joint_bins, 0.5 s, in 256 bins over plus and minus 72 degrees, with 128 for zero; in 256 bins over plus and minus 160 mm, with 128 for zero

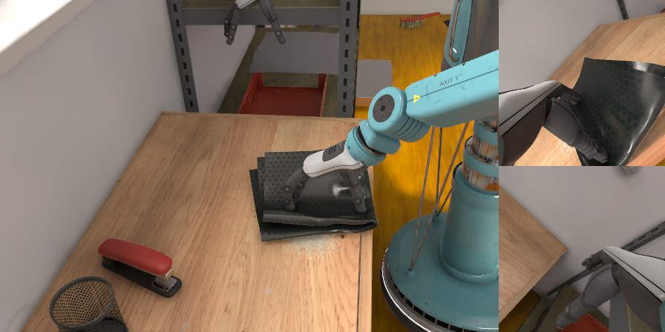R joints 87 5 -80 83 42 -88 75, 566 41 961, 0 0 -100, 100 0 0, 96, tips 15 -12 123, 21 106 124, 4 106 125. L joints 38 98 -69 123 30 -26 64, 378 426 827, 0 -1 -100, -100 5 0, 96, tips 16 12 123, 21 -105 124, 4 -107 126. Torso joints 280. Camera 333 1090 1411, 20 -78 -60, -98 -20 -8

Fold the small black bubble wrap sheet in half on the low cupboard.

128 128 128 128 128 128 128 255 128 128 128 128 128 128 128 128 128 151 139 87 139 73 133 171 255 128 126 128 128 128 128 128 128 128 128
